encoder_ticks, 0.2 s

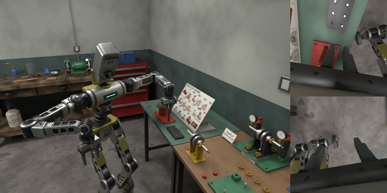R joints 62 80 -62 127 -93 93 -134, 330 -321 132, 0 0 -100, 0 -100 0, 70. L joints 77 91 -76 122 -89 91 2, 321 392 145, -1 0 -100, -48 -88 0, 19. Torso joints 376. Base. Camera 1132 -723 850, -64 67 -39, 73 69 -2
2749,2962,1348,3495,986,3105,519,70,2924,3085,1178,3431,1031,3079,2067,19,376,0,0,2048

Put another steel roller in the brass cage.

2749,2963,1348,3495,986,3105,519,70,2887,3034,1154,3412,988,3030,2099,19,376,0,0,2048
